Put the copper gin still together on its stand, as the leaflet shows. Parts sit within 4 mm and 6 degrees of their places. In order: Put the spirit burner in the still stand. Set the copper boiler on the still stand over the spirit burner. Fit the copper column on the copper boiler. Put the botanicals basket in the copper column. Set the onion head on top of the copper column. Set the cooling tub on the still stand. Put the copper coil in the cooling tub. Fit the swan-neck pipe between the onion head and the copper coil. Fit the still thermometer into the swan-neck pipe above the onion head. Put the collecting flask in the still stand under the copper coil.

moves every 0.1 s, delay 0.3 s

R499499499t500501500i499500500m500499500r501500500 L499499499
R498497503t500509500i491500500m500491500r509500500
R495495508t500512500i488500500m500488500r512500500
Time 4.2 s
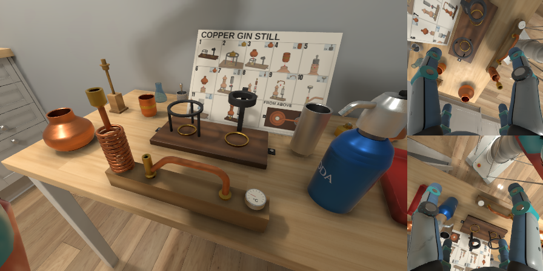C536 R532492271499600500420499561126t500427623i572500623m500572623r428500623e597441237 L486485343499600500579501439126t500573623i573500623m500427623r427500623e417448336 E538535

R491493514t500511499i489500499m500489499r511500499
R488491519t500508499i490500499m500490499r510500499
R486489524t500506500i489500500m500489500r511500500
R485487527t500505500i488500500m500488500r512500500
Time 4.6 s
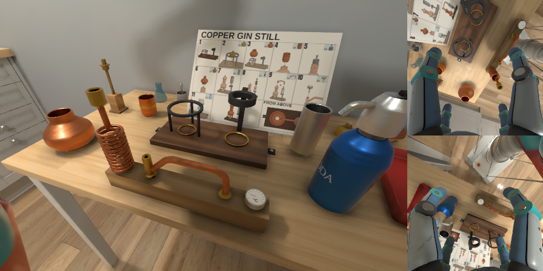C536 R530491274499600500420499561111t500438623i562500624m500562624r438500624e595440238 L486485343499600500579501439126t500573623i573500623m500427623r427500623e416448336 E538535

R484488527t500505500i488500500m500488500r512500500
R485489524t500506500i488500500m500488500r512500500
R488490520t500508500i488500500m500488500r512500500
R491492515t500509500i488500500m500488500r512500500 L500498499
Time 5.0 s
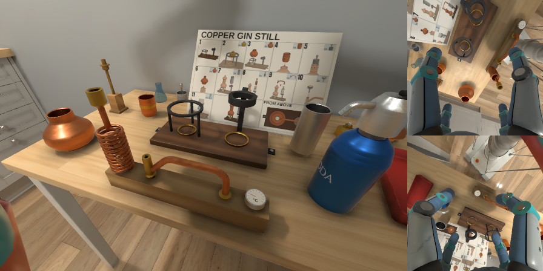C536 R524487285499600500421500561090t500446623i549500623m500549623r451500623e587439244 L486485343499600500579501439126t500573623i573500623m500427623r427500623e417448336 E538535

R495495509t500509500i488500500m500488500r512500500
R498497503t500511500i488500500m500488500r512500500
Rt500512500i488500500m500488500r512500500
Rt500512500i488500500m500488500r512500500
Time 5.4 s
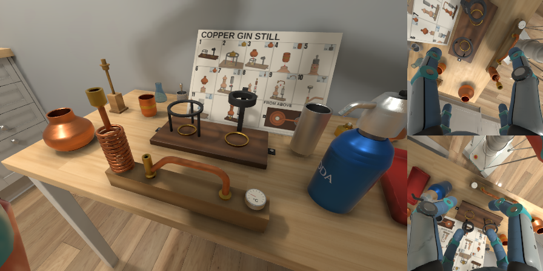C536 R519483293499600500420500561066t500455623i535500623m500535623r465500623e577438248 L486485343499600500579501439126t500573623i573500623m500427623r427500623e417448336 E538535

Rt500512500i487500500m500487500r513500500
Rt500512500i494500500m500494500r506500500
Rt500512500i494500499m500494499r506500499
R499498499t500510500i498500499m500498499r502500499
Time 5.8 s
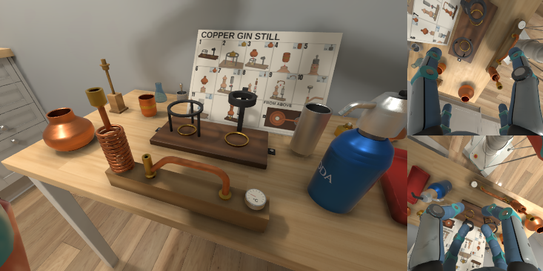C536 R519483293499600500420500561038t500470623i521500624m500521624r479500624e576438248 L486485343499600500579501439126t500573623i573500623m500427623r427500623e417448336 E538535

Rt500508496i484500493m500484493r516500493
Rt500503500i498500500m500498500r502500500
Rt500508497i490500495m500490495r510500495
Rt500518490i479500484m500479484r521500484
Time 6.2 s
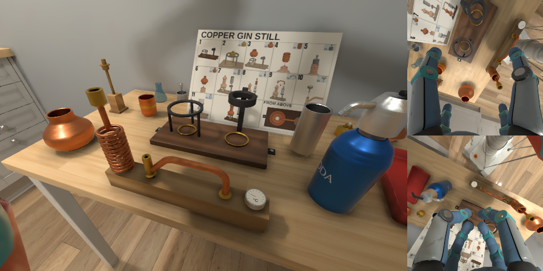C536 R519483293499600500421500561017t500484623i515500623m500515623r485500623e576438248 L486485343499600500579501439126t500573623i573500623m500427623r427500623e417448336 E538535

Rt500502499i498500499m500497499r502500499 B499500501
Rt500495503i508500504m500506503r492500504 B494500508
Rm500506503 B485500520
Ri505500503m500504502r495500503 B476500533
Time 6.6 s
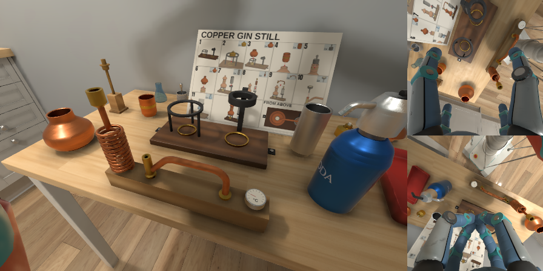C536 R519483293499600500421500561001t500492619i505500619m500507619r495500619e576438248 L486485343499600500579501439126t500573623i573500623m500427623r427500623e417448336 E538535

R496497496t500499501 L496497496 B467500545
B459500559
L498499499 B453501570
R499499499 B449502579
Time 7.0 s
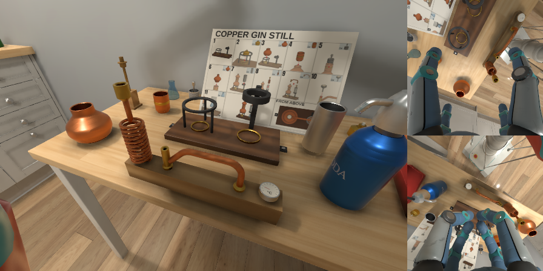C536 R519483293499600500420500561012t500487623i513500623m500512622r487500623e578438248 L486485343499600500579501439126t500573623i573500623m500427623r427500623e419448339 E538535

R499499500 B445502590
L499498500 B444502599
B445503601
L500499500 B447504598
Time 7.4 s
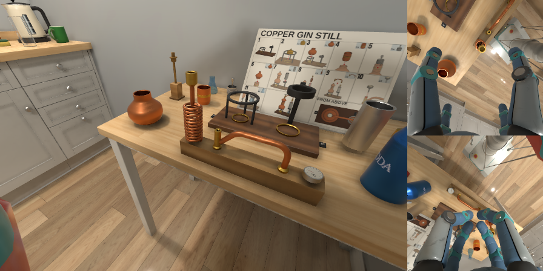C536 R519483293499600500421500561012t500487623i513500623m500513623r487500623e579438249 L486485343499600500579501439126t500573623i573500623m500427623r427500623e421448341 E538535

B452506593
B458507586
B465508576
B474509565
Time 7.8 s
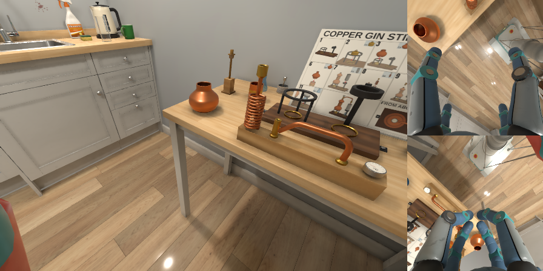C536 R519483293500600500421500561012t500487623i513500623m500513623r487500623e578438249 L485485343499600500579501439126t500573623i573500623m500427623r427500623e421448340 E538535

B484510553
L502500501
R501500501 B505511522
L502499501 B517512510
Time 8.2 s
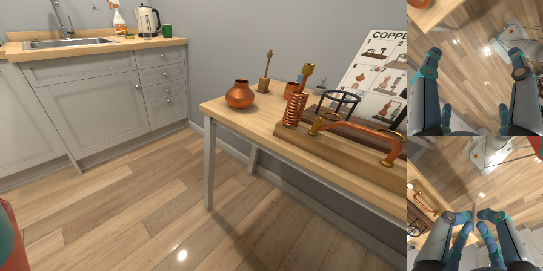C536 R519483293500600500421500561012t500487623i513500623m500513623r487500623e577438248 L485485343499600500579501439126t500573623i573500623m500427623r427500623e418448338 E538535

R503499501 L502499501 B528512496
L503500502 B538511484
B547510484
B554509485
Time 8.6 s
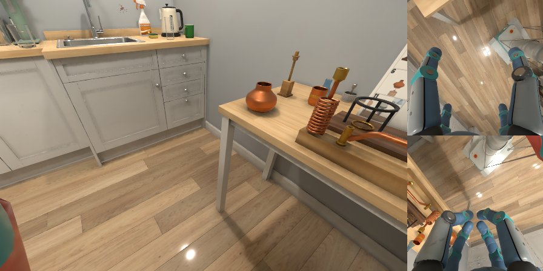C536 R519483293500600500420500561012t500487623i513500623m500513623r487500623e576438247 L486485343499600500579501439126t500573623i573500623m500427623r427500623e416448336 E538535

B561508486
B565508487
B568507488
R499499499 B570506488
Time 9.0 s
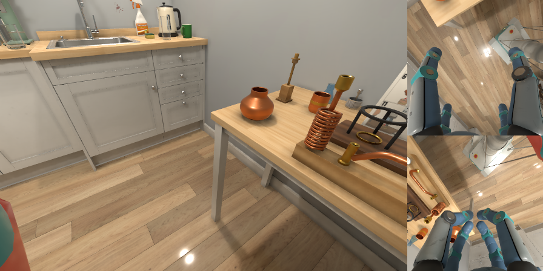C536 R519483293499600500421500561012t500487623i513500623m500513623r487500623e575438245 L486485343499600500579501439126t500573623i573500623m500427623r427500623e415448334 E538535

B569506487
B566505487
B561504487
B555504487
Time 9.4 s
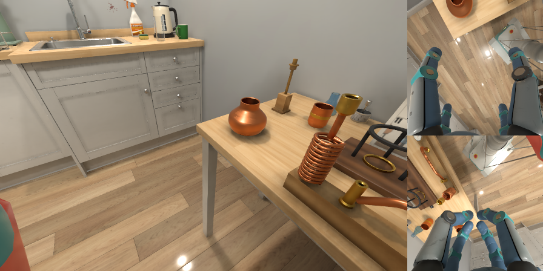C536 R519483293499600500421500561012t500487623i513500623m500513623r487500623e574438245 L486485343499600500579501439126t500573623i573500623m500427623r427500623e414448334 E538535

B547504488
B538503487
B528503486
B518503485
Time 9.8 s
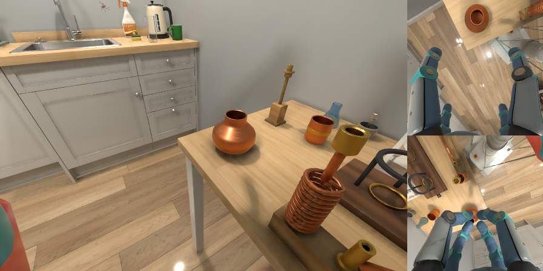C536 R519483293499600500420500561012t500487623i513500623m500513623r487500623e575438246 L486485343499600500579501439126t500573623i573500623m500427623r427500623e415448334 E538535

hold
hold
hold
hold
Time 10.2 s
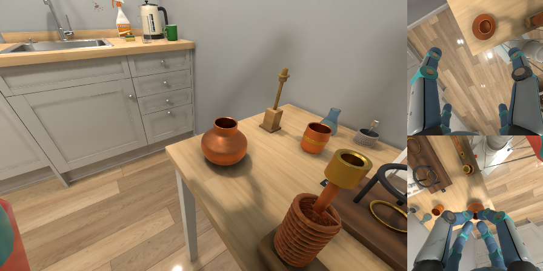C536 R519483293499600500420500561012t500487623i513500623m500513623r487500623e576438248 L486485343499600500579501439126t500573623i573500623m500427623r427500623e415448335 E538535

hold
hold
hold
hold
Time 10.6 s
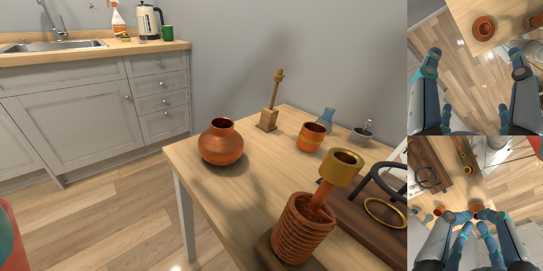C536 R519483293499600500420500561012t500487623i513500623m500513623r487500623e577438248 L486485343499600500579501439126t500573623i573500623m500427623r427500623e417448336 E538535

hold
hold
B500500500 E496499
E478495
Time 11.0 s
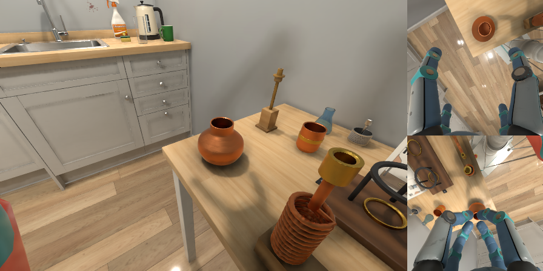C536 R519483293499600500421500561012t500487623i513500623m500513623r487500623e576438248 L486485343499600500579501439126t500573623i573500623m500427623r427500623e417448337 E538535

E448488
E414480
E387474
E372471
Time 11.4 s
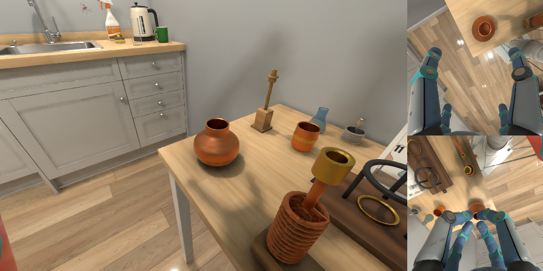C535 R516483294499600500418500557012t500487623i513500623m500513623r487500623e575438252 L480485343499600500582501443126t500573623i573500623m500427623r427500623e411448332 E535535

E374472
E392476
E423483
hold
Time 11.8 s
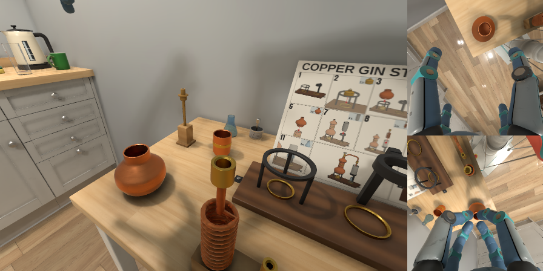C529 R484486293500600500401500512012t500487623i513500623m500513623r487500623e556441283 L430488320499600499599501487126t500573623i573500623m500427623r427500623e374451279 E507528

hold
hold
hold
hold
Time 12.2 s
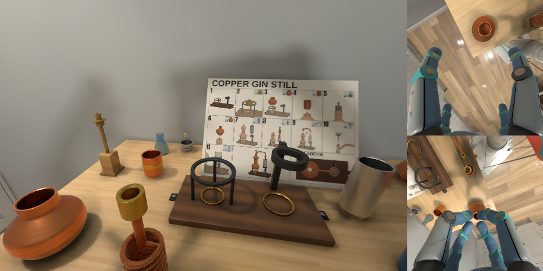C525 R464487284500600499402500480012t500487623i513500623m500513623r487500623e536442298 L404489292499600499598501519126t500573623i573500623m500427623r427500623e364452236 E489524

hold
hold
Rt500498501i503500501m500503501r497500501
Rt500485505i516500505m500516505r484500505
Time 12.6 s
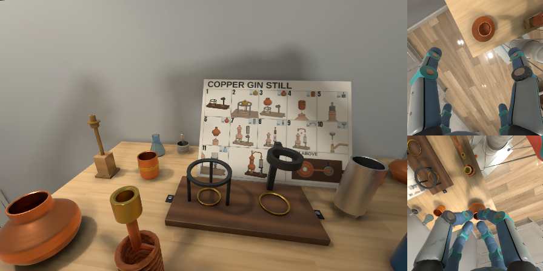C525 R463487284500600499402500479012t500487623i513500623m500513623r487500623e535442298 L404489291499600499598501521126t500573623i573500623m500427623r427500623e364452234 E488524

Rt500464506i547500504m500537506r453500504
Rt500453501i572500489m500550501r428500489
Rt500457495i561500484m500545495r439500484
Ri536500484r464500484
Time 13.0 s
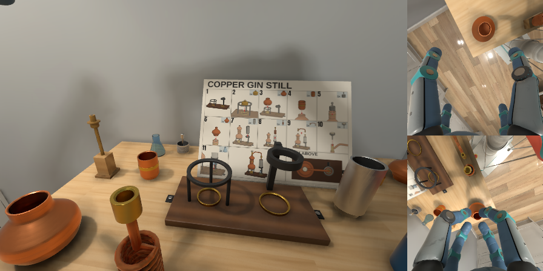C525 R463487284500600499402500479031t500478627i522500627m500522626r478500627e535442298 L404489291499600499598501521126t500573623i573500623m500427623r427500623e364452234 E488524

Rt500488496i515500490r485500490
Rm500505498
Ri506500495r494500495
R504499501t500508500i505500496m500493500r495500496
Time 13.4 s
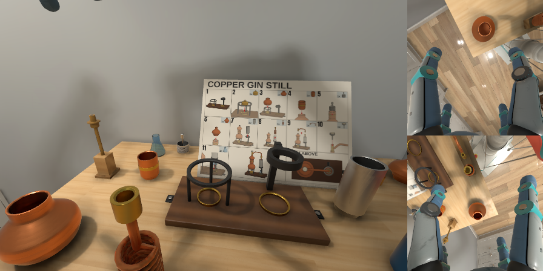C525 R463487284500600499402500479126t500429624i589500615m500570624r411500615e535442298 L404489291499600499598501521126t500573623i573500623m500427623r427500623e364452234 E488524

R511499504t500512500m500488500
R520498507t500511500m500489500
R529498510500501500500t500508499m500490499
R536498513t500506499m500490499
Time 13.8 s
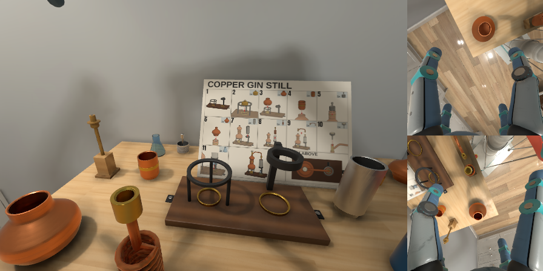C524 R465487284500600500402500479122t500432624i595500610m500568624r405500610e536442298 L404489291499600499598501521126t500573623i573500623m500427623r427500623e364452234 E488524

R542498516500501500500t500505500m500489500
R547497518500502500500t500506500m500488500
R549497519500502499500t500507500m500488500e549501508
R548497519500502499500t500508500m500488500e549500504
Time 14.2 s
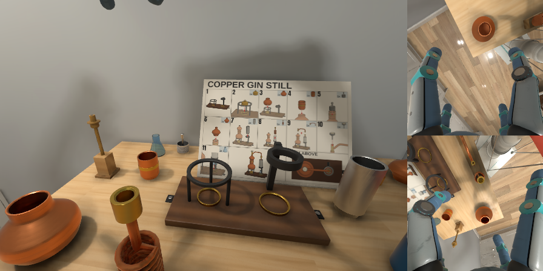C525 R478487290499600500402499480097t500444623i596500609m500554623r404500609e547443303 L404489291499600499598501521126t500573623i573500623m500427623r427500623e364452234 E488524

R548497518500502499500t500508500m500488500
R548497518500502500500t500508500m500488500
R548498518500502500500t500507500m500488500
R548498518500502499500t500511500m500488500
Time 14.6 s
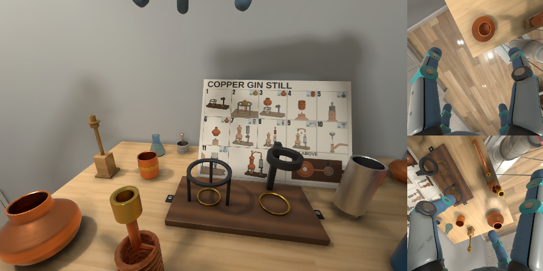C525 R499486299499600500401499483074t500452623i596500609m500540623r404500609e568444307 L404489291499600499598501521126t500573623i573500623m500427623r427500623e364453234 E488524

R548497518500502499500t500512500m500488500
R548497519500502500500t500512500m500487500
R549497519500502500500t500512500m500489500
R549497519500502499500t500512500m500494500e539501480
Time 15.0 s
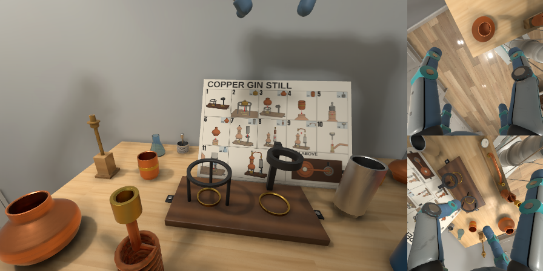C525 R520486307500600500401500486049t500464623i596500609m500526623r404500609e589447305 L404489291499600499598501521126t500573623i573500623m500427623r427500623e364452234 E488524

R548497518500502499500t500513500m500496500
R547497518500502500500t500503498m500493497
R548499519500502500500t500512493i498500501m500479488r502500501
R548501519500502500500t500503499i500500499m500496498r500500499
